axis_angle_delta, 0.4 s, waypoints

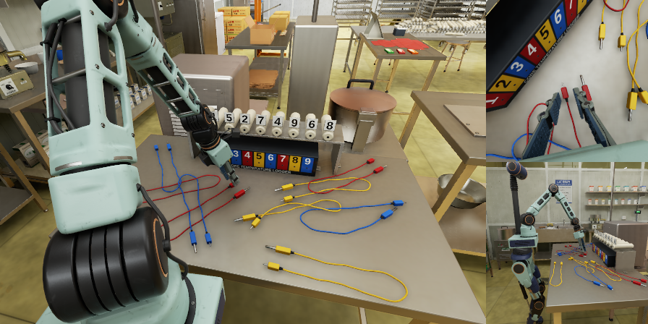R 531 -30 904, 26 -23 -94, -67 -74 0, 32. Base. Camera -110 -181 1465, 79 13 -60, 14 -99 -3

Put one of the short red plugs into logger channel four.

position: 0.0 0.0 -3.3
base: 0.0 0.0 0.0
